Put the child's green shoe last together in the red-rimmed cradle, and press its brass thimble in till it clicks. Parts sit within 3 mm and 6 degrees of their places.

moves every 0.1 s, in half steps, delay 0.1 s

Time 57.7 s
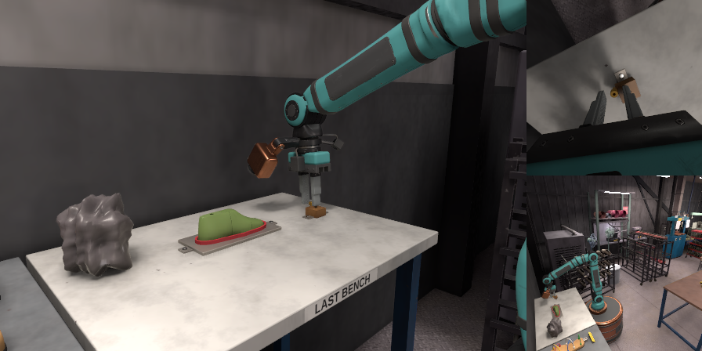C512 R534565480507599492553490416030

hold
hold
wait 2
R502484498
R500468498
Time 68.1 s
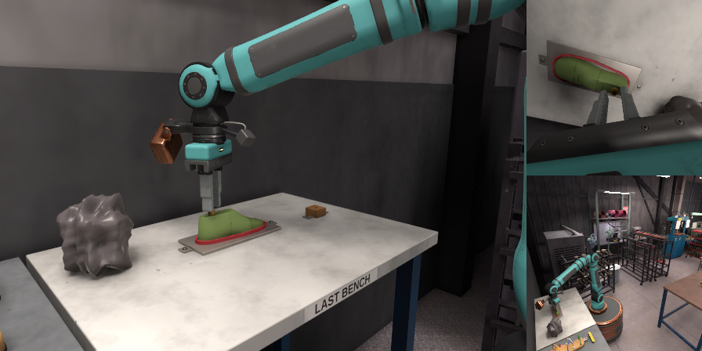C512 R479553430500600500470500405023

R502512498
hold
hold
hold
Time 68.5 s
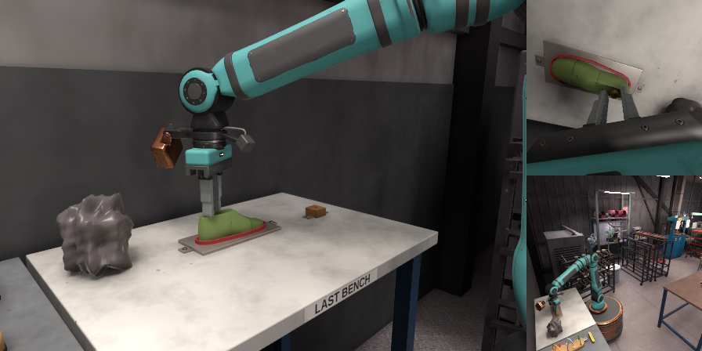C512 R479555430500600500470500405023

R502496498500500500477
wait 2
R502498500
R502496500
R502492500
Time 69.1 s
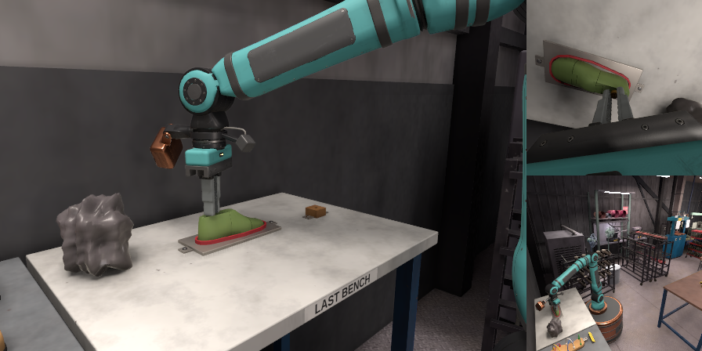C512 R479555430500600500470500405011

R502490498
R502490498
hold
hold
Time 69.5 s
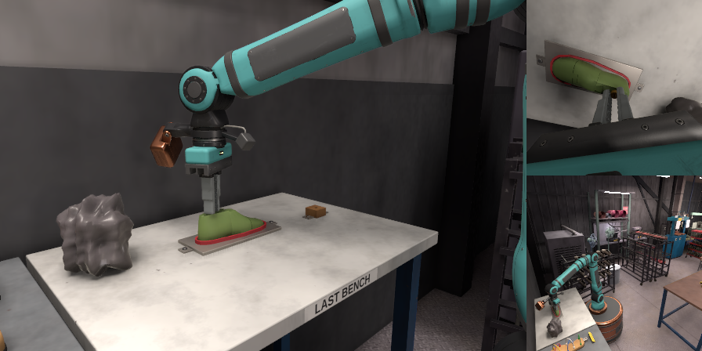C512 R479554430500600500470500405011

hold
R502500498
R502504498
hold
R502504500
R502500500
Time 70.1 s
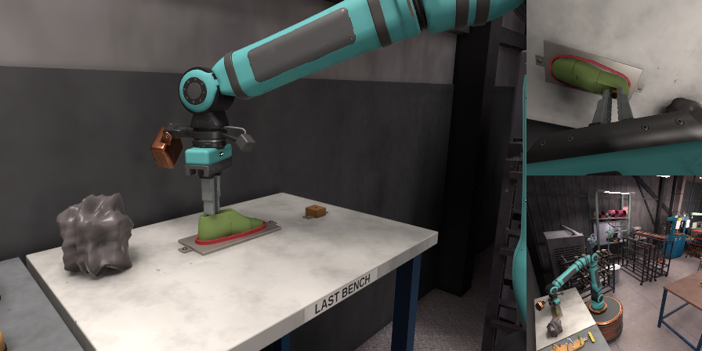C512 R479555430500600500470500405011

R502498500500500500523
hold
hold
hold
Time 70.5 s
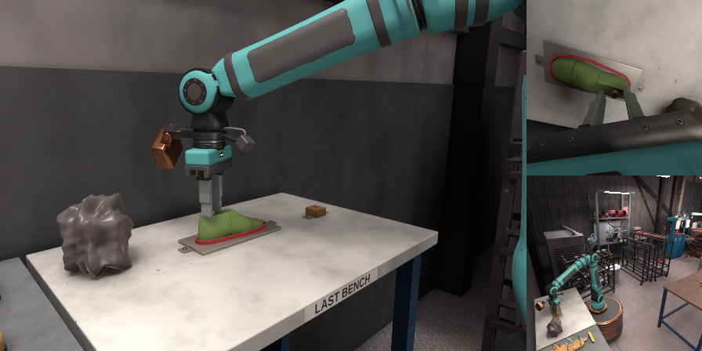C512 R479555430500600500470500405034

R502492498
R505474497502500502500
R507452497503502507500
R509440496506504520500
R511442494511506533500
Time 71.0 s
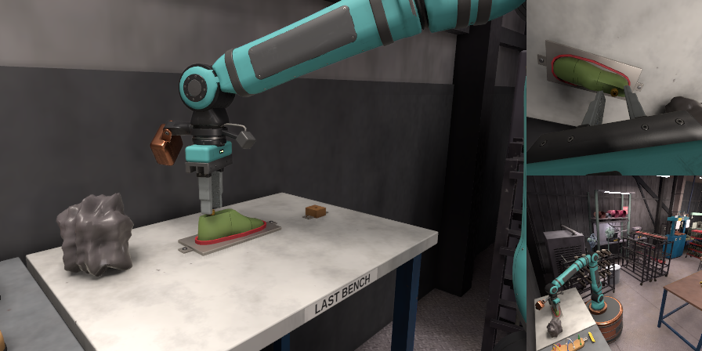C512 R479551430498600501469500405034

R516450493515506544500
R518454492516506548500
R522458490516506548500
R524460491517506546500
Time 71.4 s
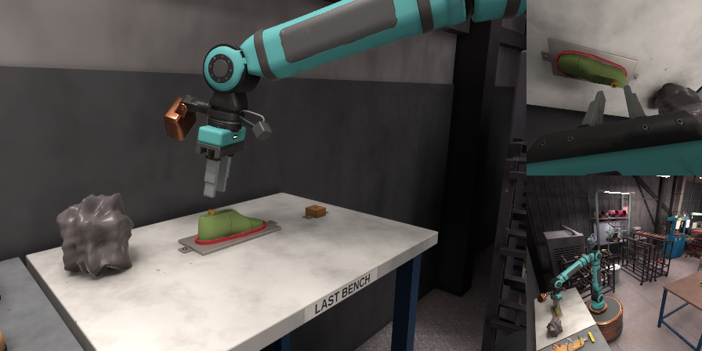C512 R482543429476597509466500406034

R526462491514506540500
R524466491512504531500
R518476492508502520500
hold
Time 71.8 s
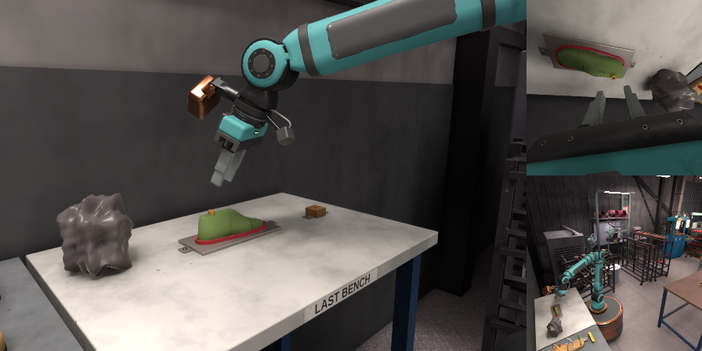C512 R485537428456588517463500407034

R505494497
hold
hold
hold
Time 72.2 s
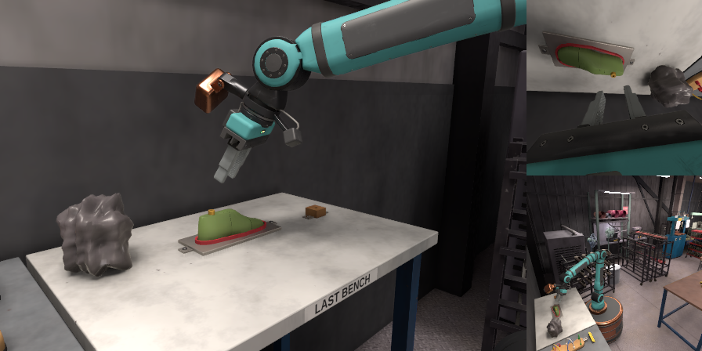C512 R486537428454587519463500407034

hold
hold
hold
hold
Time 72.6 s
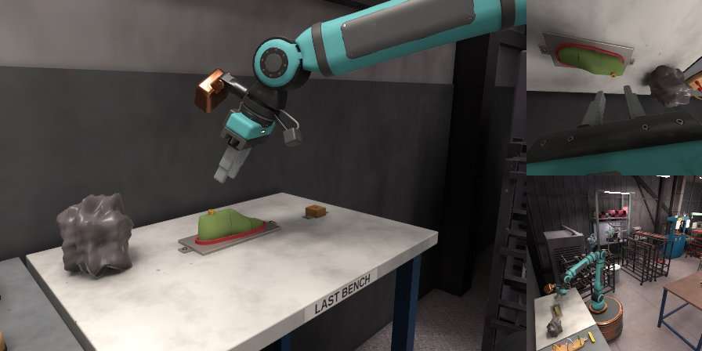C512 R486537428454587519463500407034

hold
hold
hold
hold
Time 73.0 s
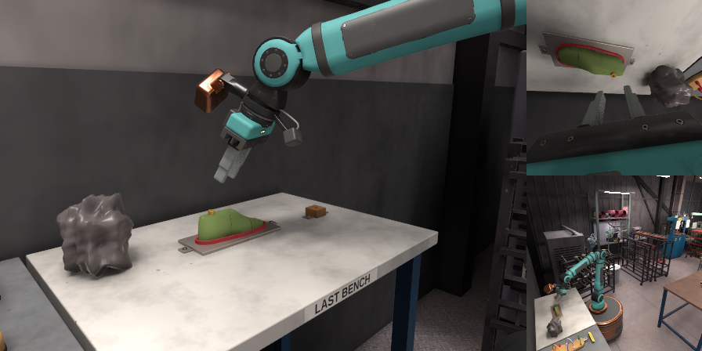C512 R486537428454587519463500407034

done
